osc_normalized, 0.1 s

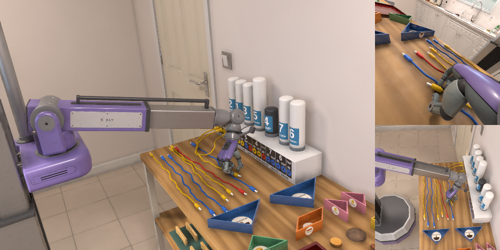R 670 -238 6, 15 -24 -96, -95 -30 -7, 7, tips 18 29 104, 18 66 105, 6 36 87, -9 31 78, -18 32 70. Base. Camera -2 -1341 767, 37 85 -38, 89 -44 -11

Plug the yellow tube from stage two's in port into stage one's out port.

[0.003, 0.001, -0.018, 0.005, -0.004, -0.001, 0.86, 0.000, 0.000, 0.000, 0.000, 0.000, 0.000, 0.000, 0.000, 0.000, 0.000, 0.000, 0.000, 0.000, 0.000, 0.000, 0.000, 0.000, 0.000]
